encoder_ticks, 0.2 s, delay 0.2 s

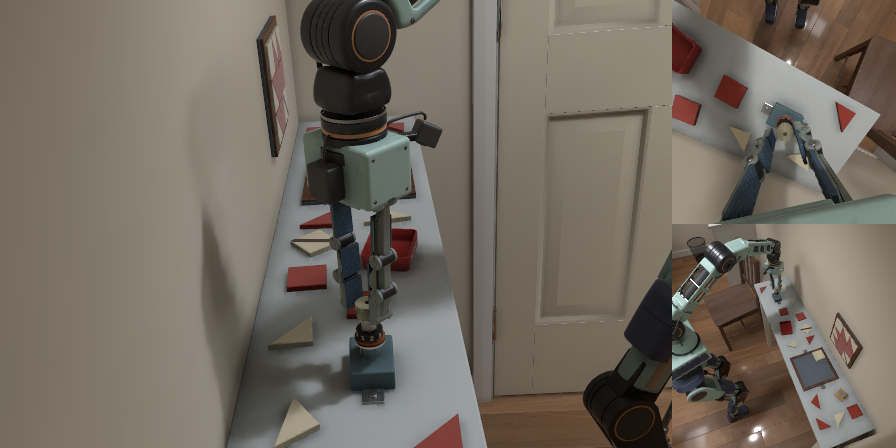R joints 5 52 25 67 -22 64 -4, 651 88 102, 1 0 -100, -41 91 0, 33. Torso joints 384. Base. Camera 840 725 518, -22 -87 -44, -95 29 -8
2109,2645,2332,2814,1799,2777,2004,33,384,0,0,2048

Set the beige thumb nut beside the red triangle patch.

2045,2628,2209,2810,1908,2767,2489,33,384,0,0,2048
